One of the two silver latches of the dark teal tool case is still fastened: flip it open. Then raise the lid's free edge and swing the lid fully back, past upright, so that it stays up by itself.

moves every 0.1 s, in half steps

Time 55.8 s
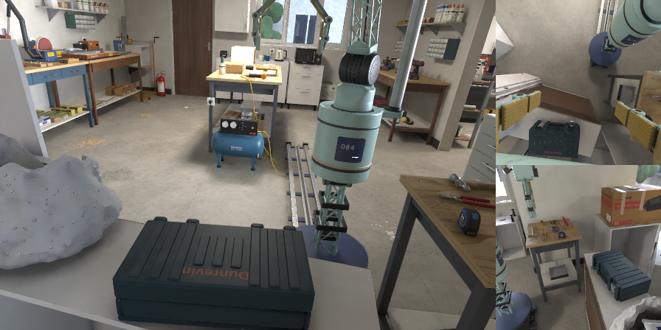C522 R533510511500600500600500491176e602371589

R500500500500500500460
R491508495497504497460
R479522487492508493460
R463540478486514488500
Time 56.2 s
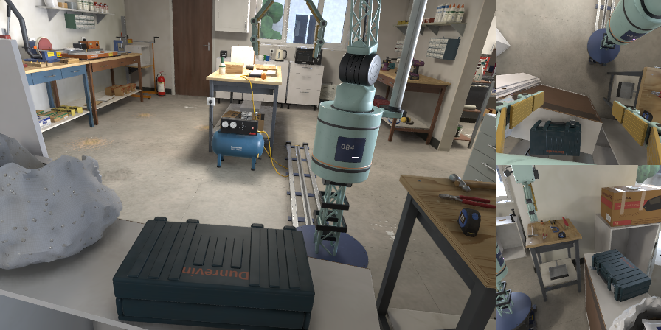C522 R531514509503600497599496487158e600371588

R451554468480520483460
R442562463476524482460
R438566462476524482460
R441564461475524483460
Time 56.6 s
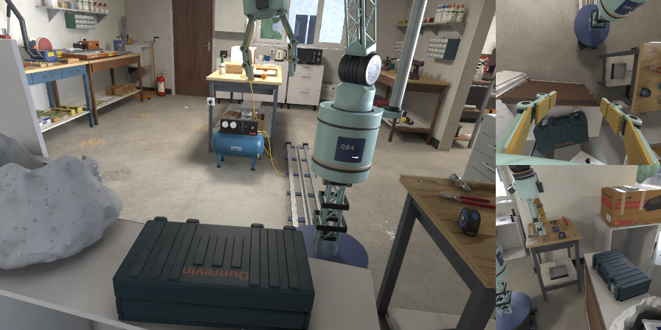C522 R519527501516597481594479472107e583377580

R441564459475526483460
R441564459475528483460
R442564460475526483460
R443564458472526483460
